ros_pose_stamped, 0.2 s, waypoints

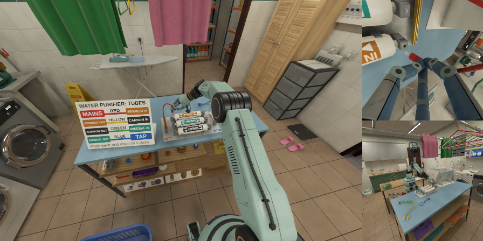R 703 117 135, 21 69 -69, 32 62 71, 0, tips 0 -3 148, 7 4 150, -7 4 149. Base. Head -12 46. Camera 50 194 686, 68 -14 -72, -20 -98 0
pose: {position: {x: 0.7029, y: 0.1168, z: 0.1347}, orientation: {x: 0.193, y: 0.900, z: 0.389, w: 0.035}}
gripper: {position: 0.0000}
thumb: {thumb_x: 0.0000, thumb_y: -0.0031, thumb_z: 0.1479}
index: {index_x: 0.0070, index_y: 0.0038, index_z: 0.1497}
middle: {middle_x: -0.0072, middle_y: 0.0044, middle_z: 0.1491}
base: {forward: 0.0000, left: 0.0000, turn_left: 0.000}
head: {pan: -0.201, tilt: 0.800}

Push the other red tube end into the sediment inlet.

pose: {position: {x: 0.7044, y: 0.1200, z: 0.1253}, orientation: {x: 0.199, y: 0.882, z: 0.427, w: 0.014}}
gripper: {position: 0.0221}
thumb: {thumb_x: 0.0000, thumb_y: 0.0149, thumb_z: 0.1370}
index: {index_x: -0.0184, index_y: -0.0109, index_z: 0.1312}
middle: {middle_x: 0.0163, middle_y: -0.0093, middle_z: 0.1316}
base: {forward: 0.0002, left: 0.0000, turn_left: 0.000}
